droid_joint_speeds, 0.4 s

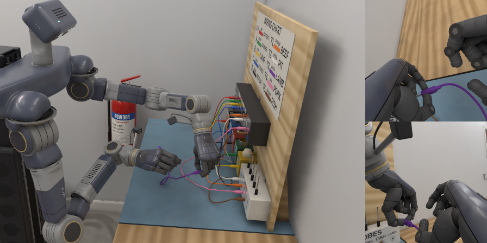R joints 25 20 -85 111 105 88 -72, 495 -81 191, 93 2 -37, 29 -68 67, 11, tips 18 28 106, 18 66 108, 6 44 75, -10 40 66, -22 39 60. L joints 9 81 -68 64 82 -71 -16, 567 -69 156, -2 3 -100, -39 92 4, 1, tips 18 -36 106, 18 -57 108, 7 -46 63, -10 -44 55, -22 -42 50. Torso joints 559. Base. Camera 509 -1039 786, -1 91 -41, 100 5 7

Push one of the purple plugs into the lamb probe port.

[0.03, -0.01, -0.02, 0.01, -0.01, -0.01, 0.00, 0.88, 0.000, 0.000, 0.000, 0.000, 0.000, 0.000, 0.000, 0.000, 0.000, 0.000, 0.000, 0.000, 0.000, 0.000, 0.000, 0.00, 0.00, 0.00, 0.01, -0.01, 0.00, 0.02, 1.00, 0.000, 0.000, 0.000, 0.000, 0.000, 0.000, 0.000, 0.000, 0.000, 0.000, 0.000, 0.000, 0.000, 0.000, 0.000, 0.000, 0.052, -0.041, 0.000]
